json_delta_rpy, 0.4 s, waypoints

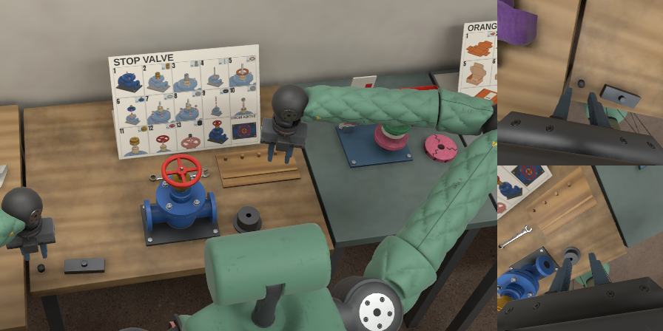R 579 -236 993, 0 0 -100, -38 -93 0, 33. L 520 401 858, 0 -1 -100, -8 -100 1, 30. Base. Camera -459 309 2437, 56 -25 -79, -29 -95 10

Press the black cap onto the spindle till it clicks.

{"right": {"position": {"x": -0.2, "y": -0.7, "z": 0.0}, "rotation": {"roll": 0.4, "pitch": 0.0, "yaw": -0.1}}, "left": {"position": {"x": 0.2, "y": 2.1, "z": -16.9}, "rotation": {"roll": 0.3, "pitch": -0.1, "yaw": 0.1}}}
